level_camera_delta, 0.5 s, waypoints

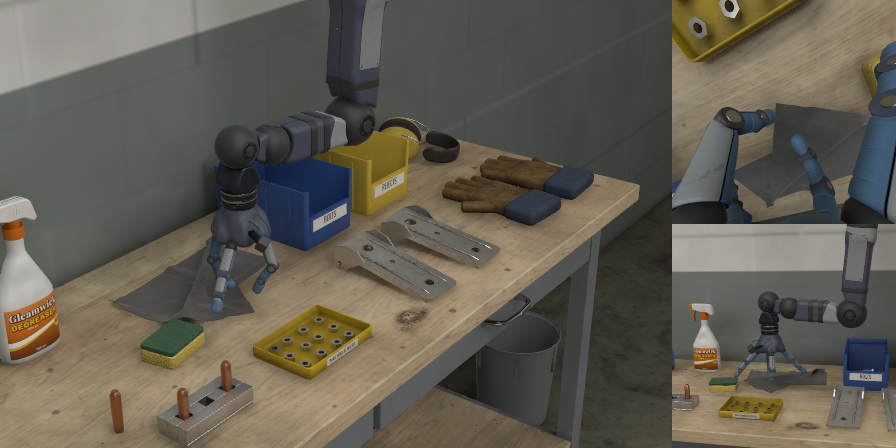R -166 894 1663, 0 100 0, -95 0 31, 32, tips 0 -24 147, 114 0 129, 0 24 146, -113 0 131. Base. Camera 1848, 0 43 90, 100 1 0

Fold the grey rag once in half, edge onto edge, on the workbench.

R503539497500492500501t500500500i500500501m500500500r497500497 B500500500
